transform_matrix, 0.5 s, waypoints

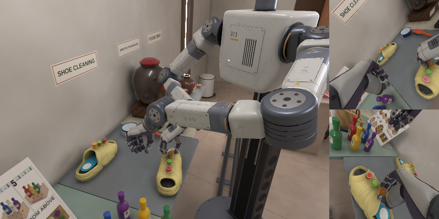R 376 -102 909, 0 0 -100, 98 -17 0, 25, tips 15 25 124, 22 63 125, 4 66 126, -13 58 122, -27 61 109. L 530 -28 1041, 0 0 -100, -36 93 0, 8, tips 15 -35 125, 21 -59 126, 4 -58 125, -13 -59 122, -27 -61 109. Base. Camera 766 564 1522, -43 -78 -45, -88 48 -1
right matrix: 0.173 0.985 -0.003 0.376 0.985 -0.173 0.004 -0.102 0.003 -0.004 -1.000 0.909; gripper: 0.025; thumb: 0.015 0.025 0.124; index: 0.022 0.063 0.125; middle: 0.004 0.066 0.126; ring: -0.013 0.058 0.122; little: -0.027 0.061 0.109
left matrix: -0.933 -0.360 0.001 0.530 -0.360 0.933 0.001 -0.028 -0.001 0.001 -1.000 1.041; gripper: 0.008; thumb: 0.015 -0.035 0.125; index: 0.021 -0.059 0.126; middle: 0.004 -0.058 0.125; ring: -0.013 -0.059 0.122; little: -0.027 -0.061 0.109
base: 0.000 0.000 0.000

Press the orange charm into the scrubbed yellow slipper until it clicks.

right matrix: 0.174 0.985 -0.002 0.396 0.985 -0.174 0.004 -0.112 0.004 -0.003 -1.000 0.927; gripper: 0.037; thumb: 0.015 0.021 0.124; index: 0.022 0.073 0.125; middle: 0.004 0.073 0.126; ring: -0.013 0.072 0.122; little: -0.028 0.075 0.109
left matrix: -0.933 -0.360 0.001 0.529 -0.360 0.933 0.001 -0.028 -0.001 0.001 -1.000 1.041; gripper: 0.009; thumb: 0.015 -0.035 0.124; middle: 0.004 -0.059 0.126
